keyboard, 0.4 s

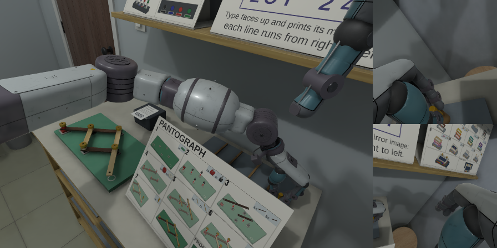R 192 87 174, 0 100 -1, 100 0 7, 119, tips 21 -14 152, 30 130 154, 6 130 155. L 330 540 392, 0 100 0, -93 0 36, 3, tips 22 -44 153, 34 -66 155, 9 -69 154. Base. Camera 609, 3 58 81, 100 -6 0

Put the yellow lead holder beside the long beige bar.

L> r25 x3
